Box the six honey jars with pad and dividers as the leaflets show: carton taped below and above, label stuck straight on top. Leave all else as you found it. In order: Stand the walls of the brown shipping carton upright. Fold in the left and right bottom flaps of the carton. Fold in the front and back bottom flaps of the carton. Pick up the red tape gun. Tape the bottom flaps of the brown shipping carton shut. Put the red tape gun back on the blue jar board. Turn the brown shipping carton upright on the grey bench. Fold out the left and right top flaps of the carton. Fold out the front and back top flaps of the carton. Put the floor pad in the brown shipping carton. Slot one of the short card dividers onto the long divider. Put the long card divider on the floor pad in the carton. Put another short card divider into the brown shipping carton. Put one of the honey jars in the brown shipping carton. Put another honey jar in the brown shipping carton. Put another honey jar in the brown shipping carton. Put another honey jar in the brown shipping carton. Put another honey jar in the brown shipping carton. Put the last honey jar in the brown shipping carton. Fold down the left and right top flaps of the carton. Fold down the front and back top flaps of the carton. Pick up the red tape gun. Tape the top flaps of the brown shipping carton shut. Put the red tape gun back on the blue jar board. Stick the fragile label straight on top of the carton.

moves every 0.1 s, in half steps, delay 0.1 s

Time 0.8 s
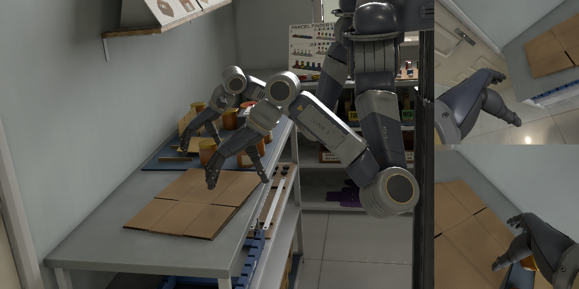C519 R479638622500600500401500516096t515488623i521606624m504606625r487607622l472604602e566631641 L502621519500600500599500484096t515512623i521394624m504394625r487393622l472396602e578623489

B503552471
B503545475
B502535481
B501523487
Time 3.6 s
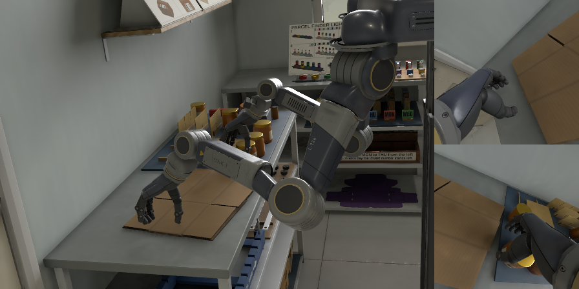C519 R504652650491598481413502549063t515509625i521587626m504588625r488589622l472590609e592638615 L454653547500600500593500463062t515490625i521413626m504412626r488411622l472410609e531620482

Rt500498500 Lm500499500
hold
hold
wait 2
L503498499
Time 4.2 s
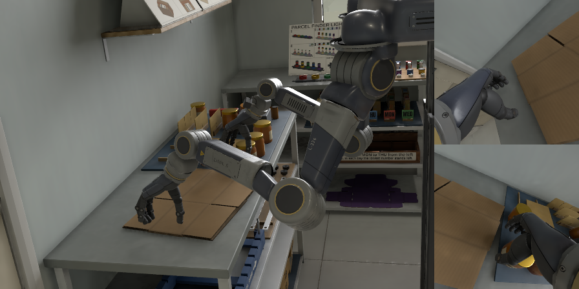C519 R504652650491598481413502549068t515506624i521588626m504588625r488589622l472590609e592638615 L454652547500600500593500463067t515494625i521413626m504412626r488411622l472410609e531620482

R503498499
L503498499
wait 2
R482504483 L504502527
R462510467 L503508556
R453510463 L504512566
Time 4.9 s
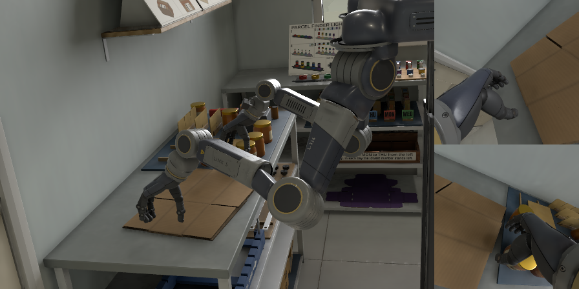C519 R501653647491598481413502549068t515506624i521588626m504588625r488589622l472590609e591638616 L455653551500600500593500463067t515494625i521413626m504412626r488411622l472410609e531620483

R458512466 L503512560
R472516474 L504514544501500498500
R484520484 L503520524
R496522492 L503524509
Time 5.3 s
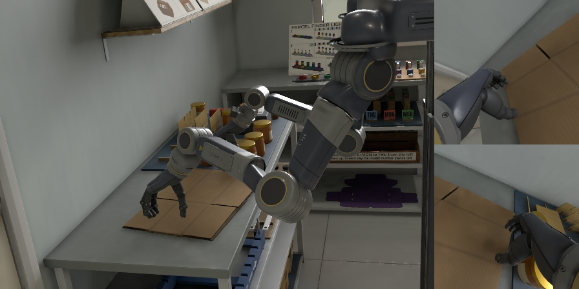C519 R493657641491598481413502549068t515506624i521588626m504588625r488589622l472590609e588638616 L455657562501600500593499463067t515494625i521413626m504412626r488411622l472410609e526619490

R501526498 L503526502
R503528499 L501526498e506502499
R502526501 L501526498e504502498
R500514500 L503516499
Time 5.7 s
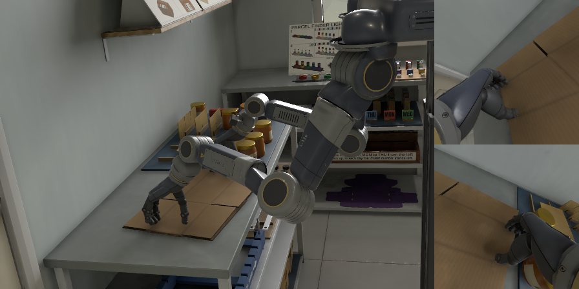C519 R492662641491598481413502549068t515506624i521588626m504588625r488589622l472590609e590638616 L455662563501600500593499463067t515494625i521413626m504412626r488411622l472410609e527620491

hold
R504508498 Lt500501500
Rm500502501 Lt500494500i500503500m500502500
L502504501500500500500t501487500i500507500m500504500
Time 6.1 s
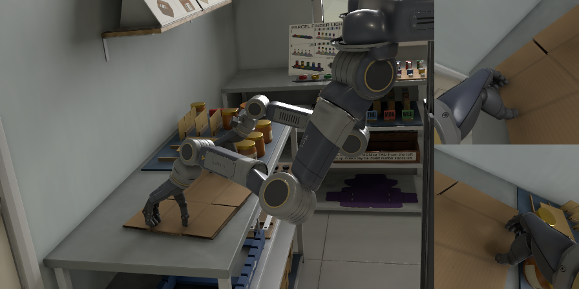C519 R492663641490598482413500549067t515506624i521588626m504587625r488589622l472590609e590638615 L455663563500600500593500463067t515494625i521412626m504412625r488411622l472410609e527621491

R503506499m499502501 Lt501483499i500509500m500505500
Lt501487499i500505500m500503500
Rm499503501 L500504500t500495499i500499500m500500499
L501504498t500503500i500497500m500498500
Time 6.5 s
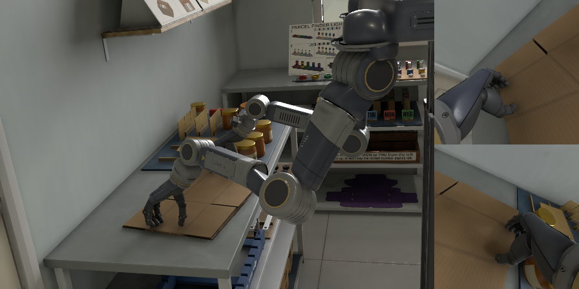C519 R492663641490598482413500549067t515506624i521588626m504587625r488589622l472590609e590638615 L455663563500600500593500463048t516481624i521420626m504416625r488411622l472410609e527621491

R499506494499498497500 L503506492500498500500t500507500i500495500m500497500
R493506488499496497500m499504502 L503506485498496499500t499508500
R488506482497492498500 L504504476498494499500t498508500i500496500
R483504476497490498500 L504504466500492500500t499506500m500499500
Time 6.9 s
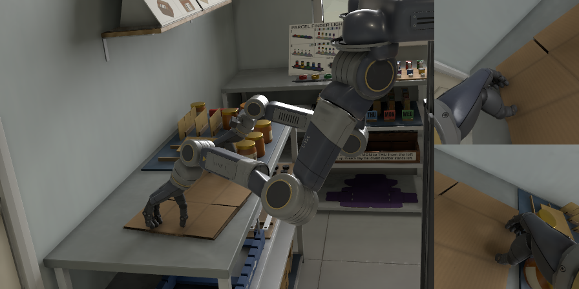C519 R491662640490598482412500548068t515506624i521588626m503588625r488589622l472590609e590638616 L455664561500600501594500465057t516487624i521416626m504414625r488411622l472410609e528621491

R477504470498490496500m501502501 L504506459498488499500
R475504466498488496500m502501501 L505506457498488499500t499502500i500498500m500499500
R477502467498486499500 L505504457498488499500t499502500
R477502467498488499500m502500500 L507504458498490499500
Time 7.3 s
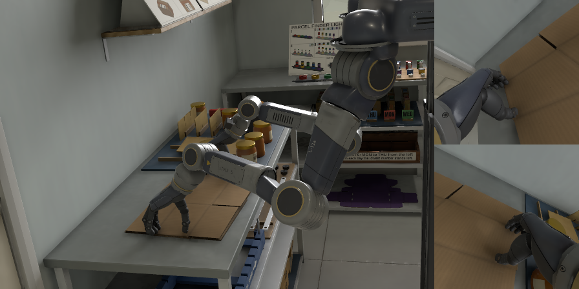C519 R485662634492598481409500541069t515506624i521588626m503590626r488589622l472590609e586637617 L456664553500600500596500473064t516492624i521413626m504413625r488411622l472410609e533624488

R478502473497490498500 L506504463498490499500
R483500479498492499500m501499500 L505504472498492499500
R490498486500494500500 L504502483500494500500t500502500i500499500m500499500
R496496492500496500500m500499500 L505500489
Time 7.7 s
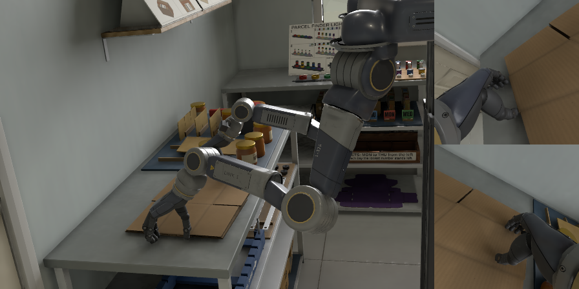C519 R481662629494598480406501534068t515506624i521588626m505589626r488589622l472590609e582637618 L457665546500600500598500479065t515493624i521413626m504413625r488411622l472410609e538626486

R504500501500500500500 L503498502500502500500
R507500505m499499499
hold
L500498500
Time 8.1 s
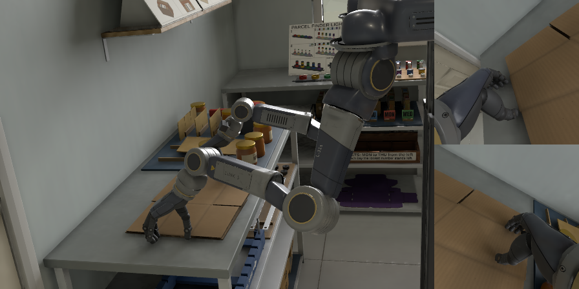C519 R481662629494598481406501534068t515506624i521588626m504588625r488589622l472590609e582637618 L457665546500600500598500479068t515494624i521412626m504412625r488411622l472410609e538626486

hold
R501500498
R497508493 L502498497499498502500
R496512492498500499500 L502498494
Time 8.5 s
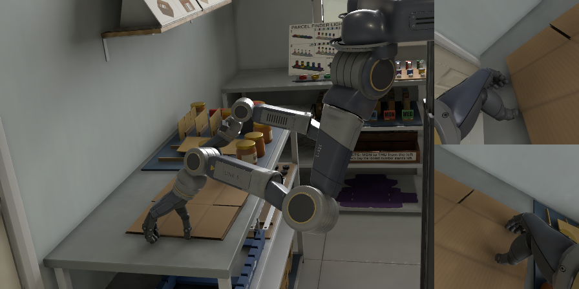C519 R481662629494598481406501534068t515506624i521588626m504588625r488589622l472590609e582637618 L457665546500600500598500479068t515494624i521412626m504412625r488411622l472410609e538626486

R498506496m500500501 L503498495500498500500
hold
hold
R502502497m500502501 L500500500
R504488498501500498500m500503501
